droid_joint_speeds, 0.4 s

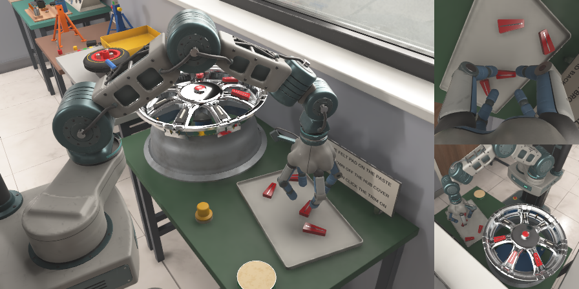R joints -54 75 51 77 -1 51 -3, 602 -28 63, 0 1 -100, 96 -29 0, 57, tips 0 -38 157, 38 0 157, 0 38 157, -38 0 158. Torso joints 446. Base. Camera 109 -616 747, 33 75 -58, 89 -44 -7

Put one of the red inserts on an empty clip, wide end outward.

[0.02, -0.02, 0.02, -0.01, -0.01, 0.00, -0.02, 0.64, 0.000, 0.000, 0.000, 0.000, 0.000, 0.000, 0.000, 0.000, 0.000, 0.000, 0.000, 0.000, 0.000, 0.000, 0.000, 0.000]
